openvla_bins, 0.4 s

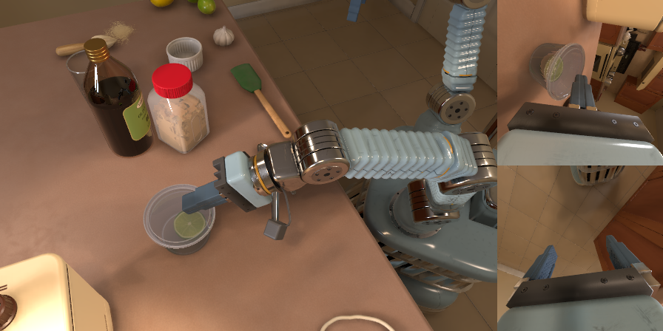R 319 -466 1094, 0 59 81, -40 74 -54, 94. L -93 61 602, -87 36 33, -48 -48 -74, 0. Camera 1534, 0 -59 -81

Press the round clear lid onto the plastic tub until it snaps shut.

128 128 128 128 128 128 255 119 130 128 128 135 123 1
